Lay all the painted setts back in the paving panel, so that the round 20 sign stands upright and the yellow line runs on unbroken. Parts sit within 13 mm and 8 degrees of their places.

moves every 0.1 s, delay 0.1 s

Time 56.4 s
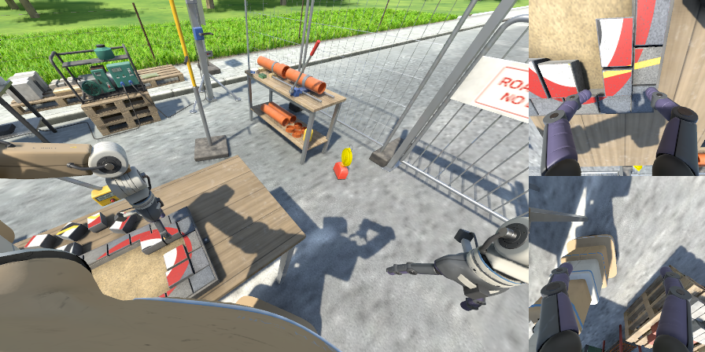C546 R597618277500600500588500453126t500426646i500574647e632525245 L413643329500600501445500583089t500554646i500449647e378544302

L501489499
hold
L500498499
hold
hold
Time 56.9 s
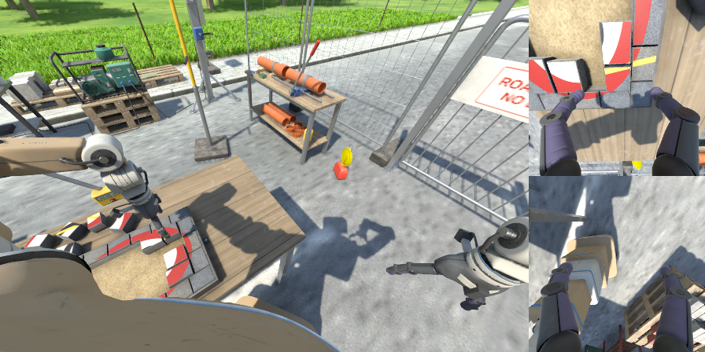C546 R597618277500600500588500453126t500426646i500574647e632525245 L413639329500600500445500583098t500558646i500443647e377542301

B498503500
B493510500
B488517500
B484523501
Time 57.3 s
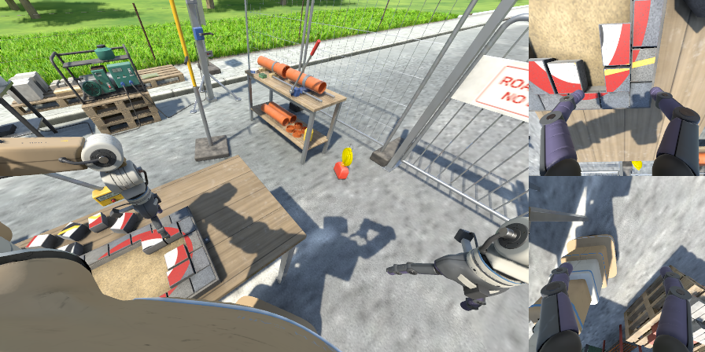C546 R596619277500600500588500453126t500426646i500574647e631525245 L413639329500600500445500583098t500558646i500443647e375542300

B479529501
B476534501
B473539502
B470542502
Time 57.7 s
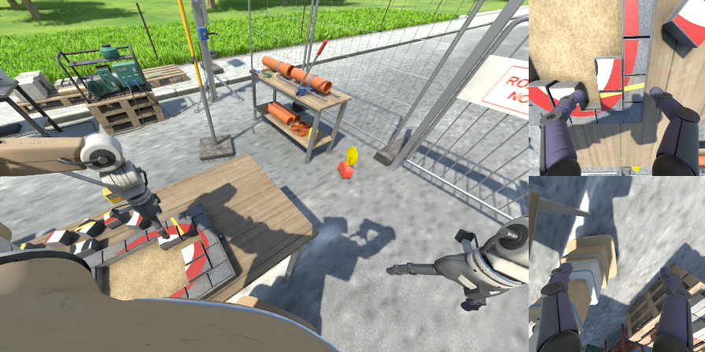C546 R596618277500600500588500453126t500426646i500574647e632525245 L413639329500600500445500583098t500558646i500443647e376542300

B468544502
B468545502
B468545502
B469544502
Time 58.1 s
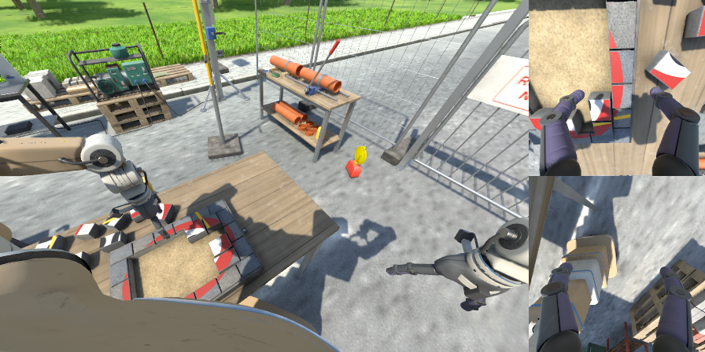C546 R597618277500600500588500453126t500426646i500574647e632525245 L413639329500600500445500583098t500558646i500443647e377542301

B470543502
B472540501
B475535501
B479530501
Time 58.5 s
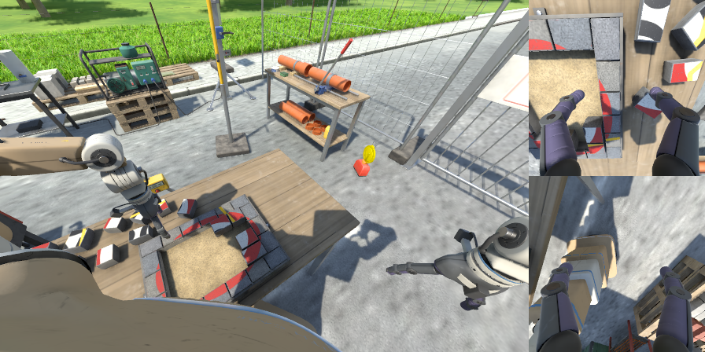C546 R597618277500600500588500453126t500426646i500574647e633525245 L414639329500600500445500583098t500558646i500443647e377542301

B483524501
B487518501
B492512501
hold
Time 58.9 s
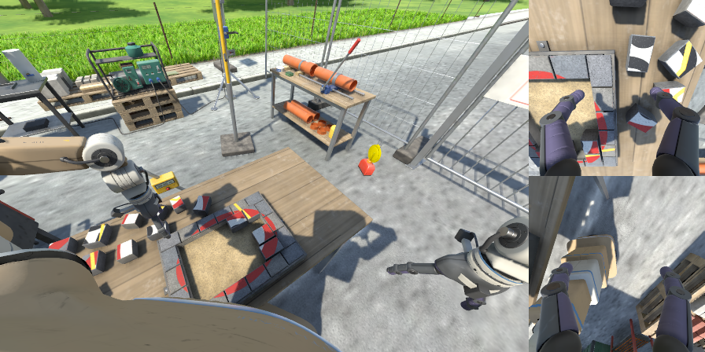C546 R597618277500600500588500453126t500426646i500574647e633525245 L414639330500600500445500583098t500558646i500443647e378542301

hold
hold
hold
hold
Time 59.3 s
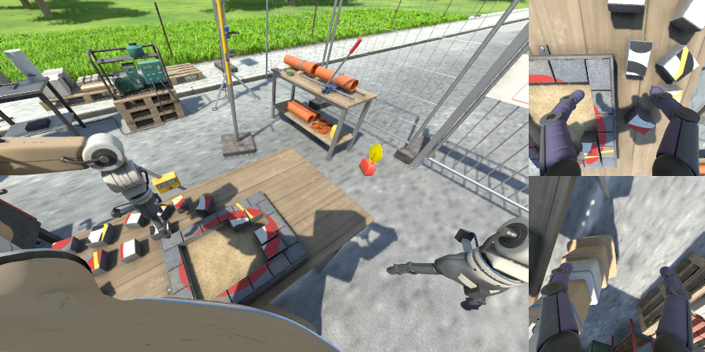C546 R597618277500600500588500453126t500426646i500574647e632525245 L414639329500600500445500583098t500558646i500443647e377542301

L499499498
hold
hold
L500498507
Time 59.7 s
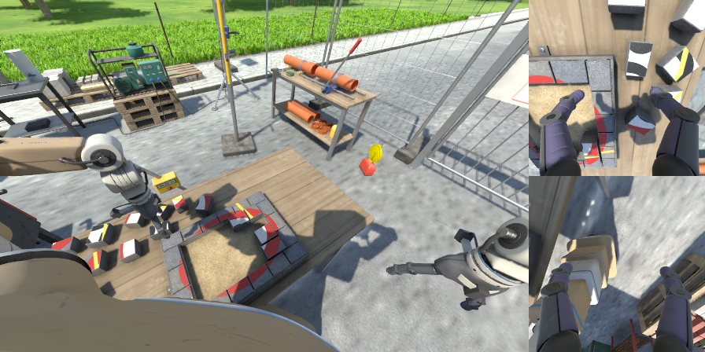C546 R597618277500600500588500453126t500426646i500574647e632525245 L413639329500600500445500583098t500558646i500443647e377542301

L498498517500499500500
L496498531500498500500
L495499542501497500500
L494500547501496501500
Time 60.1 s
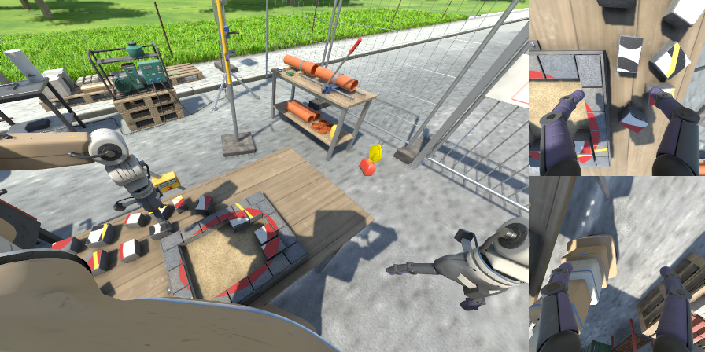C546 R597618277500600500588500453126t500426646i500574647e632525245 L412639337500600500444500583098t500558646i500443647e379543304

L494502547500496501500
L495507540500497500500
L496512533501498500500
L497514523502498501500
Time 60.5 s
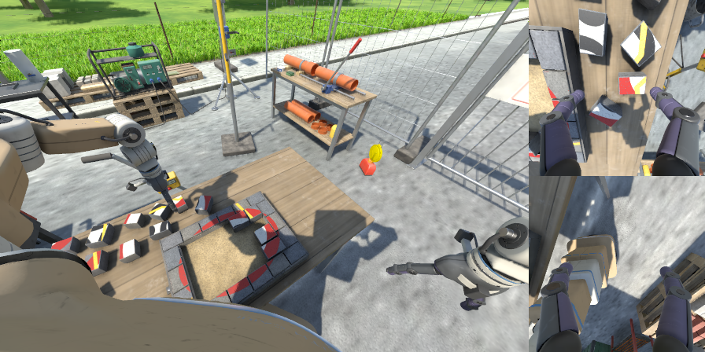C546 R597618277500600500588500453126t500426646i500574647e632525245 L410641356501600499439501579098t500558646i500443647e389545314

L498513513
L499507505
L500502500
hold
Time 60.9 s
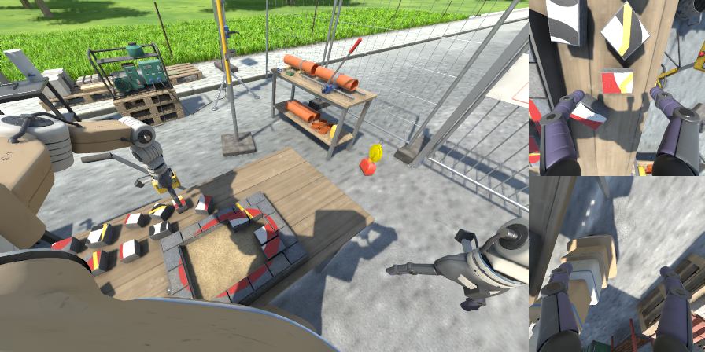C546 R597618277500600500588500453126t500426646i500574647e632525245 L409647364500600500438500578098t500558646i500443647e396548319

hold
hold
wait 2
L499498498
hold
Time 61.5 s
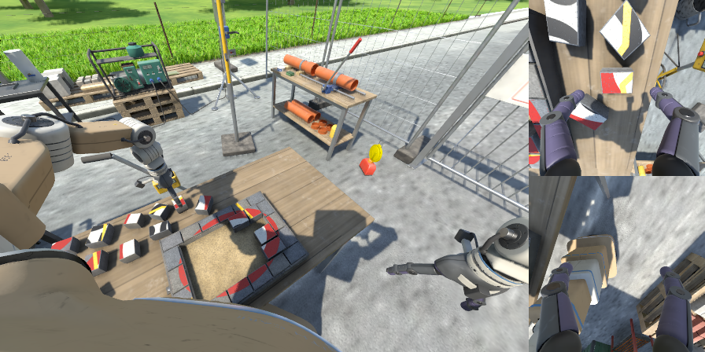C546 R597618277500600500588500453126t500426646i500574647e632525245 L409647364500600500438500578098t500558646i500443647e396548319

hold
hold
L501507499500501500500t500486500i500511500
L501516499
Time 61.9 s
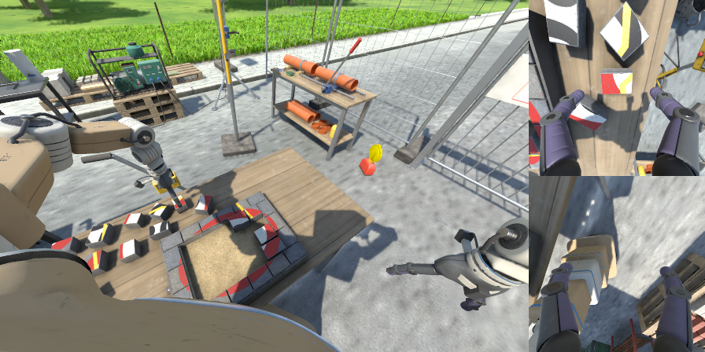C546 R597618277500600500588500453126t500426646i500574647e632525245 L408647364500600500438500578098t500558646i500443647e396548319

L501520498499501500500i500511500
L501519499500501500500i500511500
L500515499t500498500i500512500
L500510498t500496500i500505500
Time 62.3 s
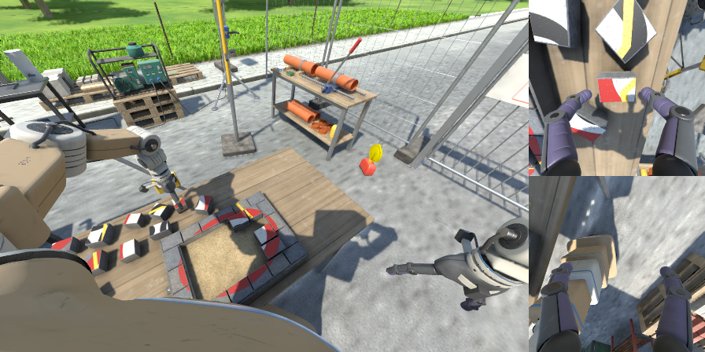C546 R597618277500600500588500453126t500426646i500574647e632525245 L409655364500600500439500579072t500544646i500456647e400553320

L501504498t500494500i500505500
Lt500496500i500500499
Lt500495500
Lt500494499i500510498
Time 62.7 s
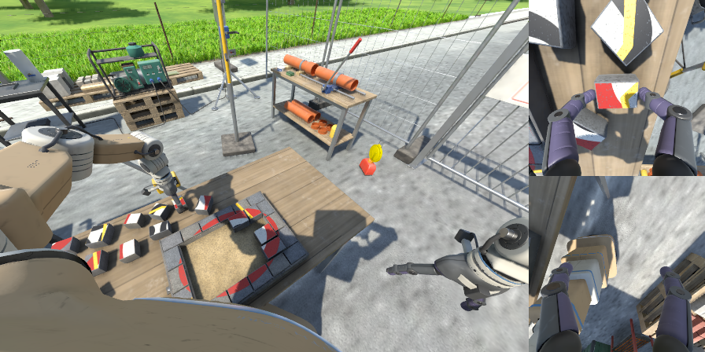C546 R597618277500600500588500453126t500426646i500574647e632525245 L409658364500600500439500579061t500539646i500462646e401555320

Lt500482496i500529493
Lt500471491i500543485
hold
Lt500474493i500537488
Lt500479495i500532491
Lt500482496i500527493
Lt500484497i500524495
Lt500485497i500523495
Lt500486498i500522496
L501497498
Li500521496
hold
Li500520496
Lt500486498
L501493498i500519496
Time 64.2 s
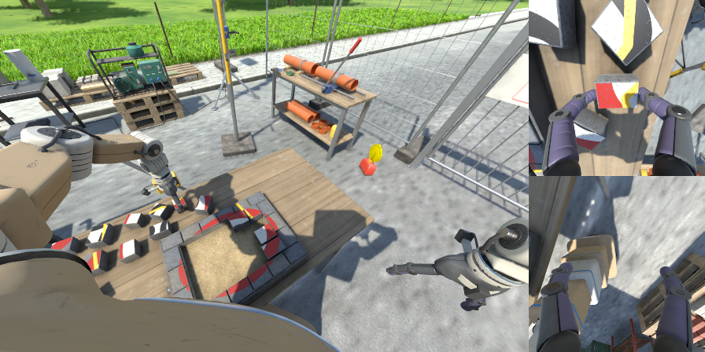C546 R597618277500600500588500453126t500426646i500574647e632525245 L409658364500600500439500579056t500538646i500465646e401555320

L501484498
L501471499
L501458499500499500500
L509456496500495500500e491477499
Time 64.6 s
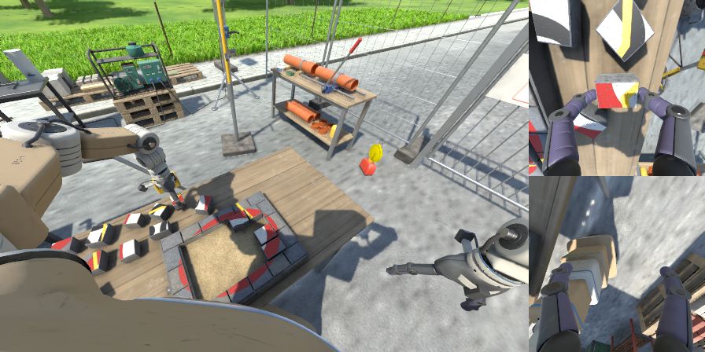C547 R597618277500600500588500453126t500426646i500574647e632525245 L409650364500600500439500579056t500537646i500464647e398551319

L523462492500489500500e496481500
L539474487499483500500t500487497i500518496e505490504
L551485484499477500500e513497508
L559491482499473500500
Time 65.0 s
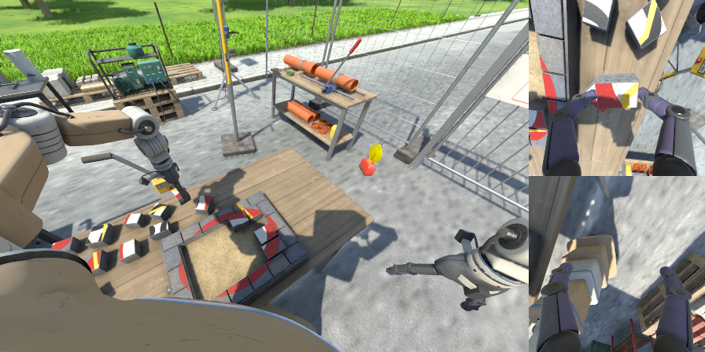C546 R597618277500600500588500453126t500426646i500574647e632525245 L421637361500600500425500566056t500537646i500464647e395544319

L561496481499470499500i500519496
L561498481500468499500e532503517
L562498481500467499500t500486498i500520496e538499518
L560497481500467499500e542497517
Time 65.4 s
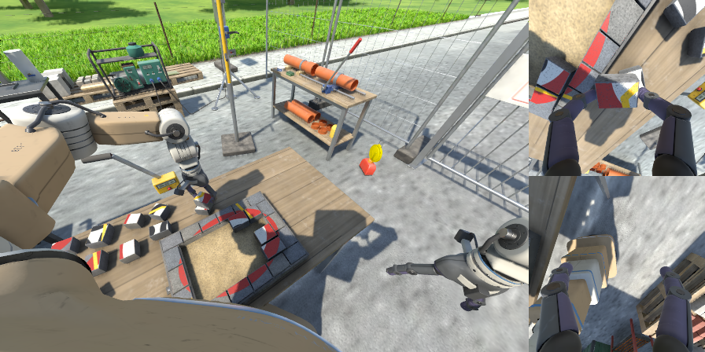C546 R597618277500600500588500453126t500426646i500574647e632525245 L447636353500600500404499526056t500537646i500464647e405545324

L560497481500467499500e546496515
L561498481499467499500e550499512
L559498481499470500500e553500508
L557500482500473500500e554503504
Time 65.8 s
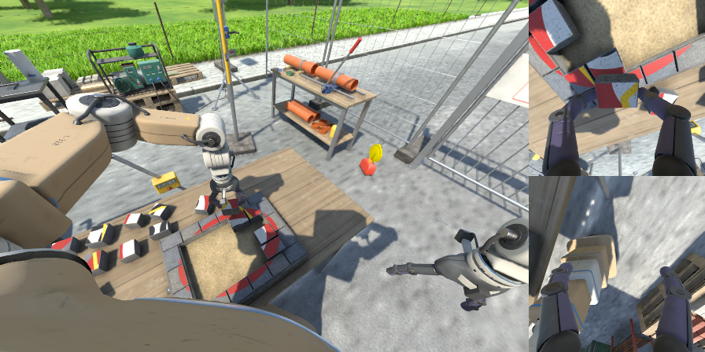C546 R596618277500600500588500453126t500426646i500574647e632525245 L473636345500600500402500479056t500537646i500464647e424544331

L552503484500477499500e550508500
L543505486500482499500e540511496
L528507490500488499500e530510496
L515506494500494499500t500488498i500519496
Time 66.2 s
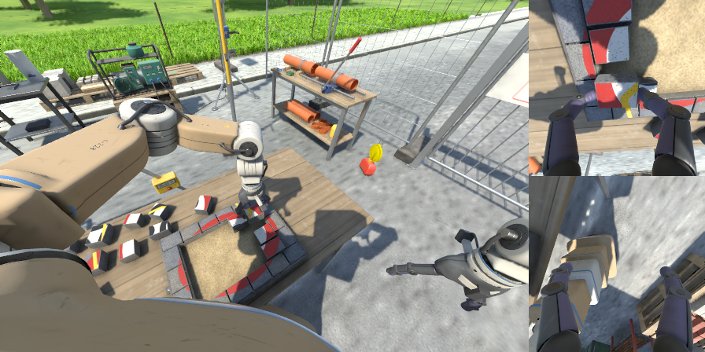C546 R596618277500600500588500453126t500426646i500574647e631525245 L493639339500600500414499450056t500537646i500464647e444547331

L504502497
L500498499
L498497500501500500500t500487498
hold
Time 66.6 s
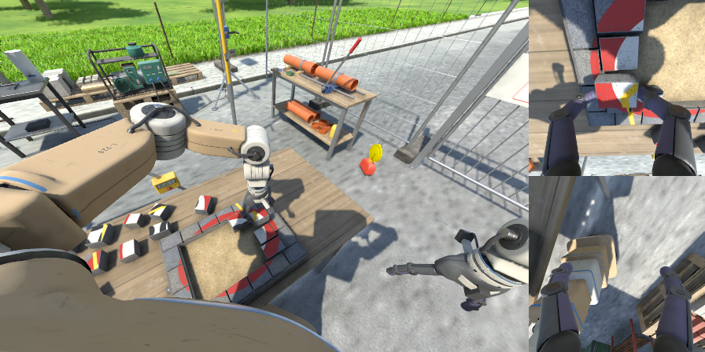C546 R596618277500600500588500453126t500426646i500574647e631525245 L496640339500600500415500447057t500537646i500464647e448549330

L499498499
L498500499
L497505499500499500500
L496510499
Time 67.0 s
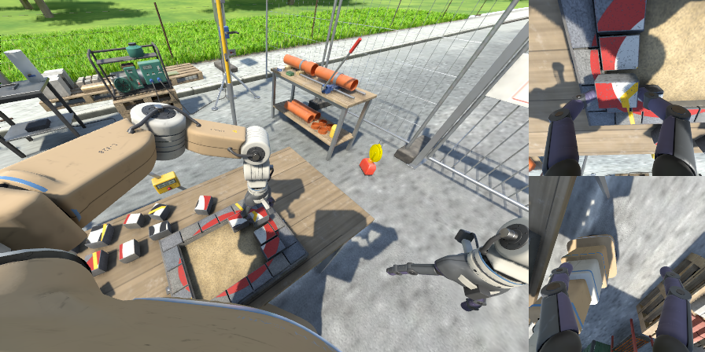C546 R596618277500600500588500453126t500426646i500574647e631525245 L496641339500600500415500447057t500537646i500464647e448549330

L497515499
L498517499
L498516499
L499512499
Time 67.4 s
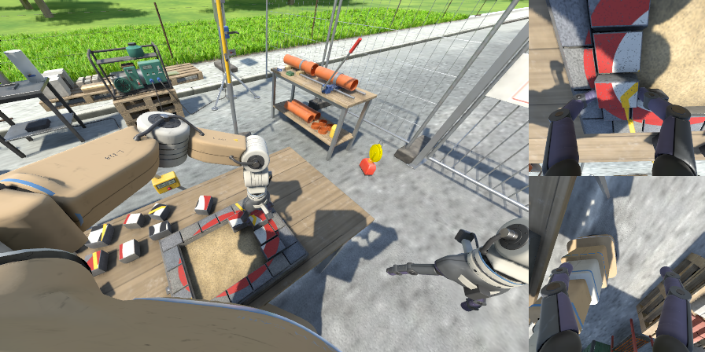C546 R596618277500600500588500453126t500426646i500574647e631525245 L495648339500600500416500446057t500537646i500464647e449553329

L499509499
L499507498
L499505499
hold
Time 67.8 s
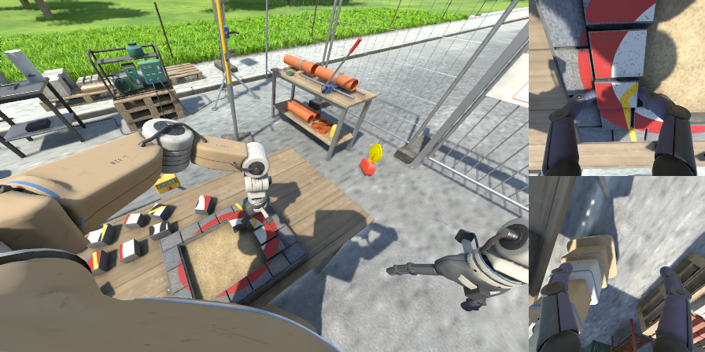C546 R596618277500600500588500453126t500426646i500574647e631525245 L495653339500600500416500446057t500537646i500464647e450556328

L498499499
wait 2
Lt500493499i500510499
L499497499t500499500i500501500
L499491499t500502500i500498500
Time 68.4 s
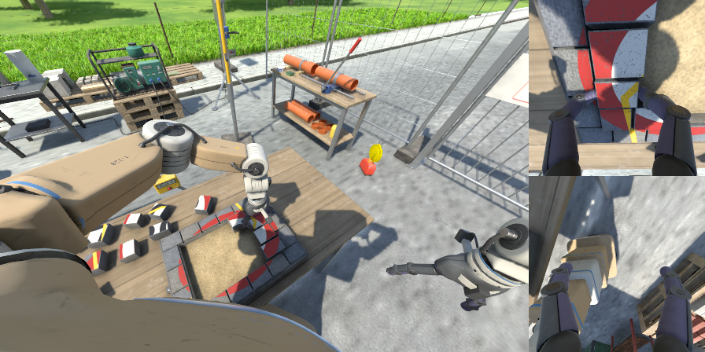C546 R596618277500600500588500453126t500426646i500574647e631525245 L495653339500600500416500446057t500538646i500464646e450557328

L498483500500501500500t500504500i500496500
L493474502500508500500t500510500i500489500
L486470504499518500500t500521500i500478500
L474474509499527500500t500523500i500476500e479476507
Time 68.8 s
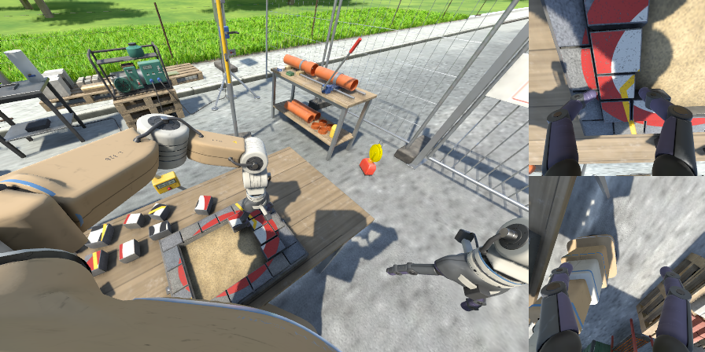C546 R596618277500600500588500453126t500426646i500574647e631525245 L494647339500600501413500450067t500543646i500459647e447553330

L464482513500534500500e473477506
L458490515500540500500
L457495516500544500500
L456497516500546500500
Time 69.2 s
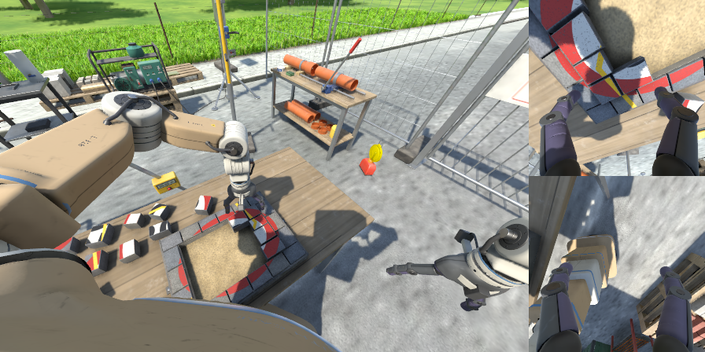C546 R596618277500600500588500453126t500426646i500574647e631525245 L481639345500600500400500497112t500565647i500436647e435544332

L457498516500547500500t500499500
L458499516500547501500
L459500515500547501500
L458501516501546500500
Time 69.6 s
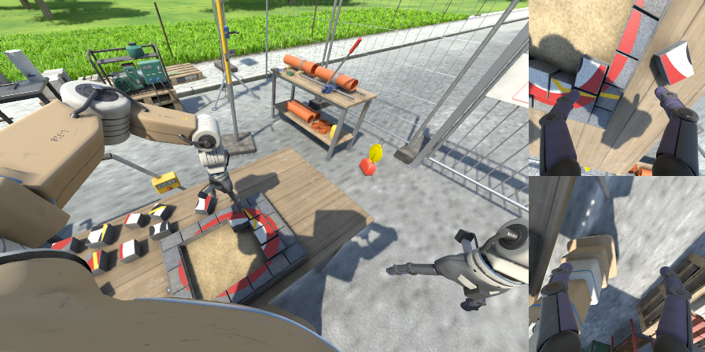C546 R596618277500600500588500453126t500426646i500574647e632525245 L463639352500600499421500561113t500565646i500436647e422539331

L456503517501546500500
L456507516500543500500e483505495
L459512515500539500500e486514496
L468515511501529501500e492516497
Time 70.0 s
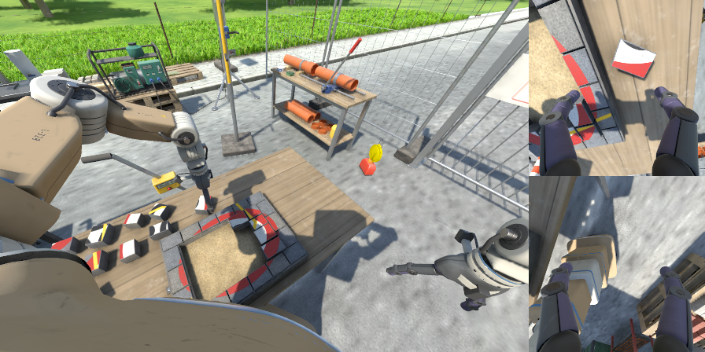C546 R597618277500600500588500453126t500426646i500574647e632525245 L445641359500600499476501597112t500565646i500436647e413538328

L481513507501518501500e500512499
L492507502501509500500
hold
hold
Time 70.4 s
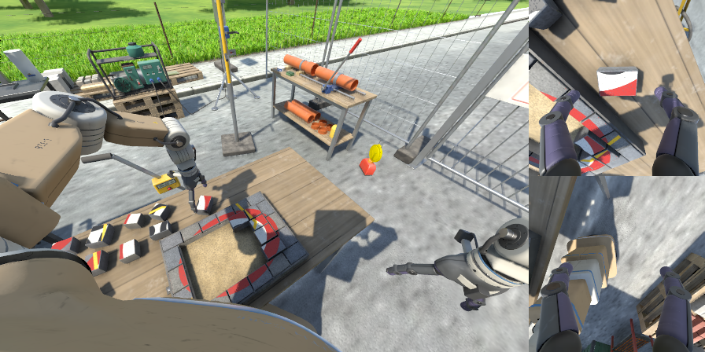C546 R597618277500600500588500453126t500426646i500574647e632525245 L435647363500600499506501600112t500565646i500436647e410543327

hold
L502507499t500495500i500505500
L502516500500501500500t500489500i500511500
L502521500t500489500i500511500
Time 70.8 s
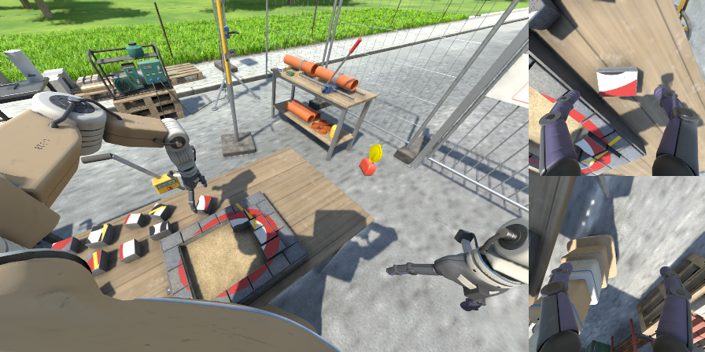C546 R597618277500600500588500453126t500426646i500574647e632525245 L435648363500600500506500600110t500563647i500437647e411544327

L501519500i500511500
L501515499501500500500t500495500i500511500
L500509498t500496500i500511500
L500504499t500494500i500504500
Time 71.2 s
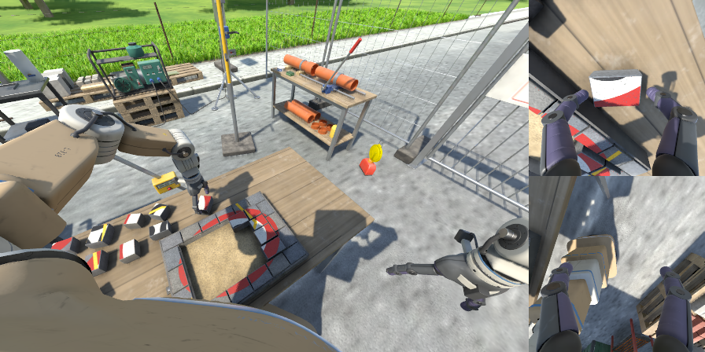C546 R596618277500600500588500453126t500426646i500574647e632525245 L436657363500600499507501600085t500552647i500451647e415550328

Lt500493500i500500499
Lt500501500i500505500
Lt500493500i500522498
Lt500481498i500538492
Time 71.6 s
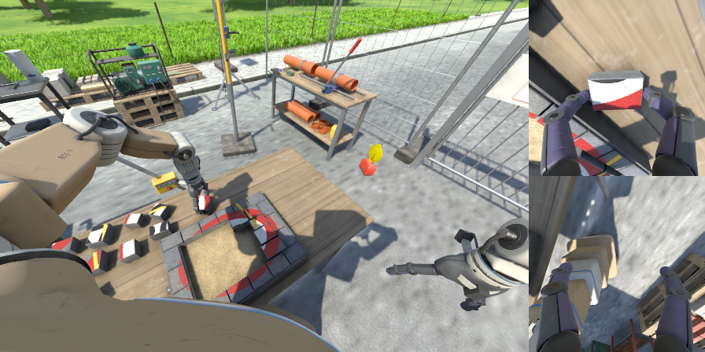C546 R597618277500600500588500453126t500426646i500574647e632525245 L436658364500600500507500600075t500546647i500454646e415551328

Lt500471494i500548484
L500498499t500472495i500541487
Lt500473495i500539489
Lt500478497i500532492
Lt500482498i500528494
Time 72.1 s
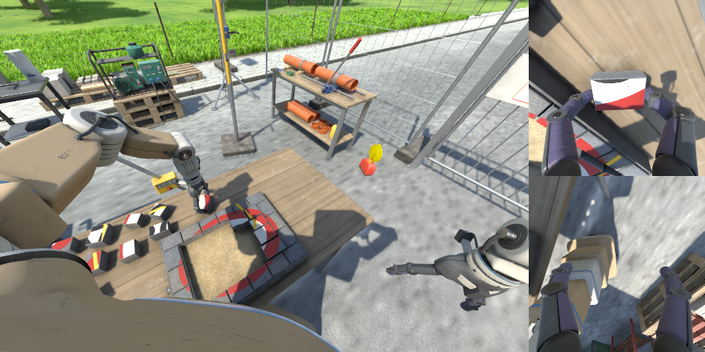C546 R597618277500600500588500453126t500426646i500574647e632525245 L436659363500600500507500600070t500546646i500460647e415551328

Lt500485498i500524495
Lt500486498i500522496
Lt500487499i500520497
L499498498t500487499i500518497
Lt500488500i500517498
Li500516498
Lt500489500
Li500515498
L500493499t500487499i500516498
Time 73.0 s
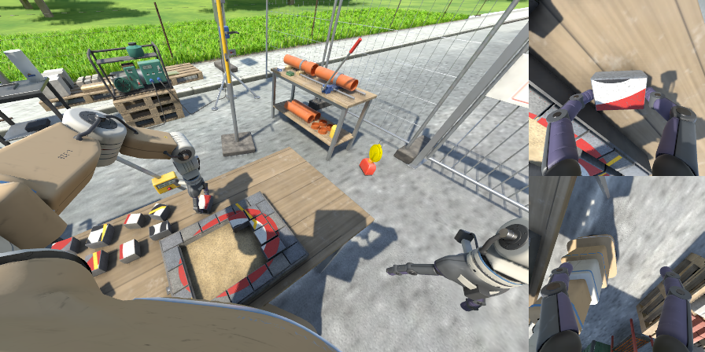C546 R597618277500600500588500453126t500426646i500574647e632525245 L436659363500600500507500600071t500548646i500460647e415551328

L500485499t500486499i500517498
L501471499501498500500t500486499i500518497
L501457498501495500500t500486499i500520497
L503453492500484500500t500485499i500522496
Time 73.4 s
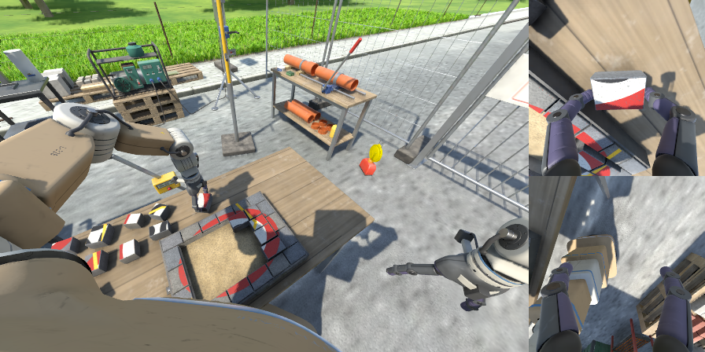C547 R597618277500600500588500453126t500426646i500574647e632525244 L436653363500600500506500600071t500547646i500460647e412547327

L507462482499469500500
L510474475499459500500e489490496
L511485472499455500500e491497495
L511490471500453500500e493502497
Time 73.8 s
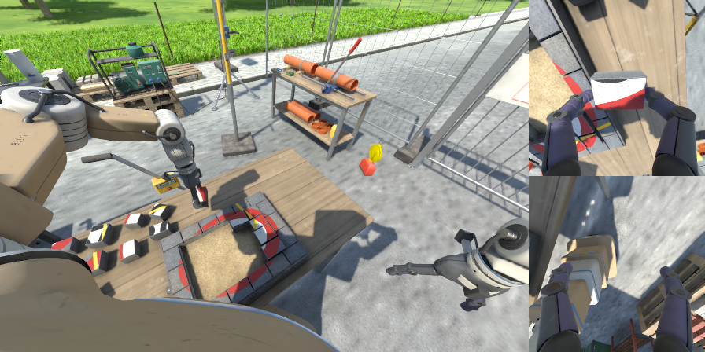C546 R597618277500600500588500453126t500426646i500574647e632525245 L438638357500600501467499594070t500547646i500460647e405539325

L510494472500453500500e496504498
L511497472499452499500e498505499
L511498472499453499500e500506500
L510499472500453499500e501508500
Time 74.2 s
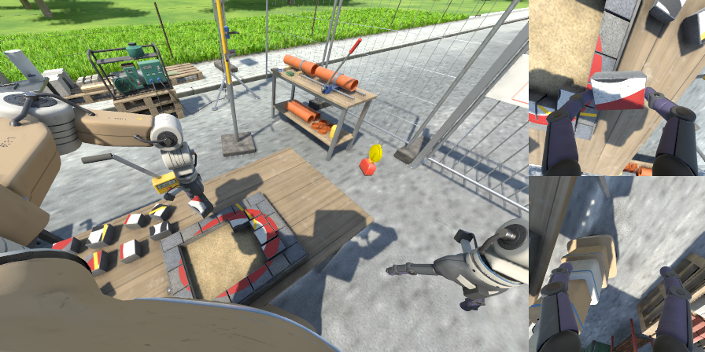C546 R597619277500600500588500453126t500426646i500574647e632525245 L443636346499600501414499551070t500547646i500460647e401541323

L511499471500453500500e500505500
L511501470499454499500e503507501
L511503470499457499500e506509502
L509505475500465500500e507508503
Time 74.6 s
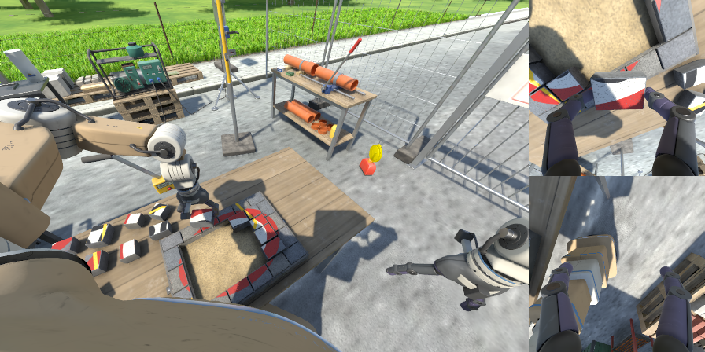C546 R597618277500600500588500453126t500426646i500574647e632525245 L447637334500600501401500484070t500547646i500460647e401543323

L507506481500475500500
L504505488499485500500
L502501494
hold
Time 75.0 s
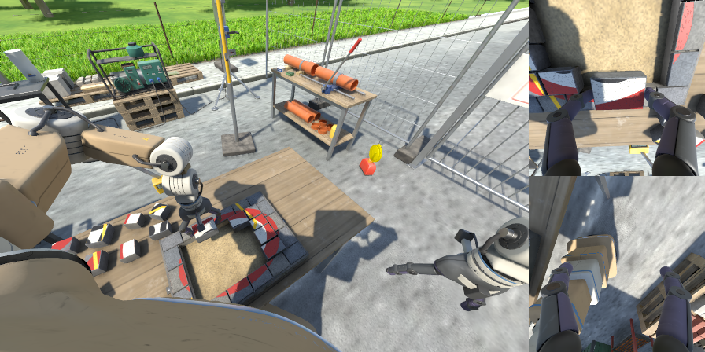C546 R597618277500600500588500453126t500426646i500574647e632525245 L450640326499600500415500448070t500547646i500460647e403547324

hold
hold
hold
hold
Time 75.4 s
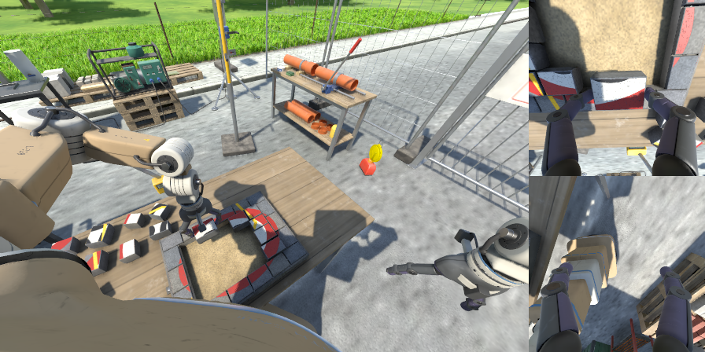C546 R597618277500600500588500453126t500426646i500574647e632525245 L450640326499600500415499447070t500547646i500460647e404547324

L500498499
hold
L500498499
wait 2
L499502499501499500500
L498508498
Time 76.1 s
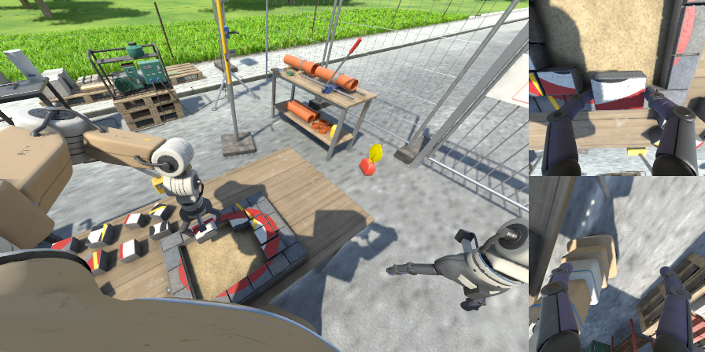C546 R597618277500600500588500453126t500426646i500574647e632525245 L450641326499600500415500447070t500547646i500460647e404547324

L498513498
L499517499500500499500
L499517499
L499514499
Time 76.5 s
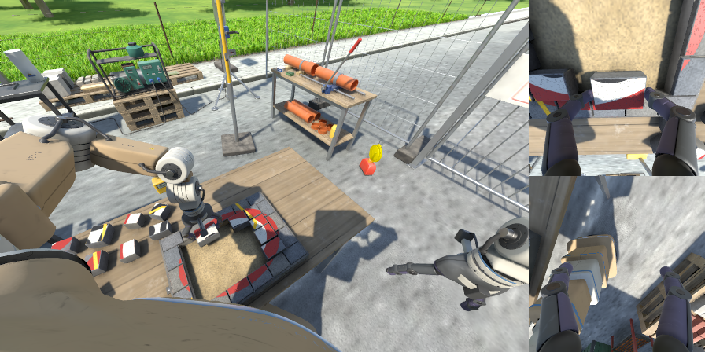C546 R597618277500600500588500453126t500426646i500574647e632525245 L450648326500600500416500446070t500547646i500460647e404551323

L500511499
L501508499
L500505499
L500502499
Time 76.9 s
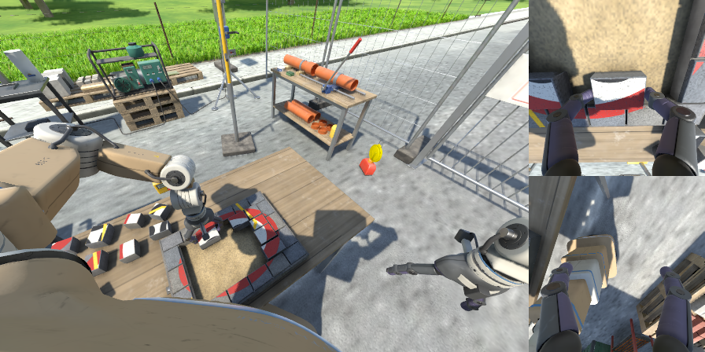C546 R597618277500600500588500453126t500426646i500574647e632525245 L450654325500600500416500446070t500547646i500460647e404555323

L500500499
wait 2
Lt500493500i500511499
L500496499t500499500i500500501
L500490499t500502500i500498500
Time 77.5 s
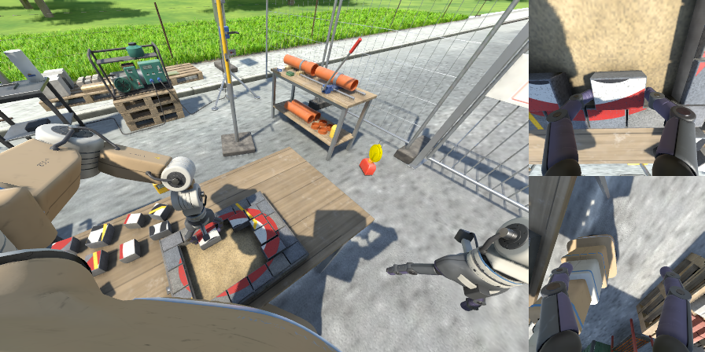C546 R597618277500600500588500453126t500426646i500574647e632525245 L450655326500600500416500446071t500547646i500460647e404555323

L500483499500500501500t500504500i500496500
L497473501500498501500t500510500i500487499
L491467504500495500500t500508500
L478471510500491500500t500504500e479479492
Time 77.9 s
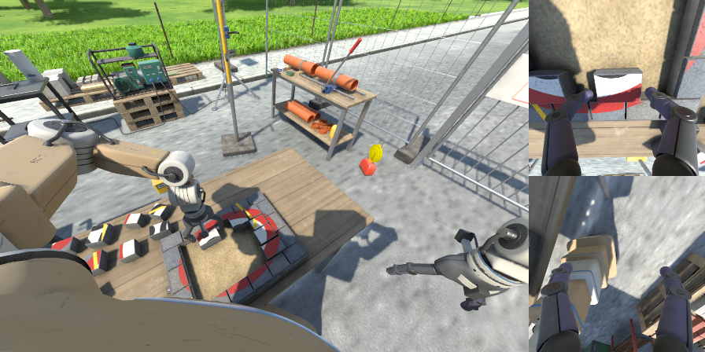C546 R597618277500600500588500453126t500426646i500574647e632525245 L449648326500600501416500445082t500552646i500454647e403552323

L465480516500487500500e474483486
L453488521499482500500e469487480
L446494525499479500500
L442497527500477501500
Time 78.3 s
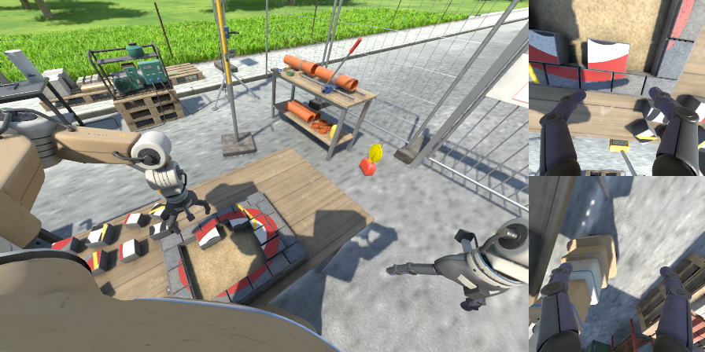C546 R597618277500600500588500453126t500426646i500574647e632525245 L436639333500600500428500430094t500556646i500445647e391544316

L443498527501476501500
L444500527501477501500
L445503526501478501500
L448509524500480501500
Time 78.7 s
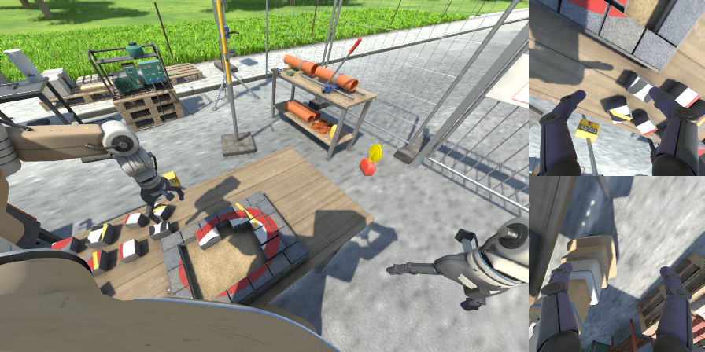C546 R597618277500600500588500453126t500426646i500574647e632525245 L411639345500600500456500410095t500556646i500445647e382543308

L456515521501484501500
L470516515501489501500
L483514508501494501500
L494508502
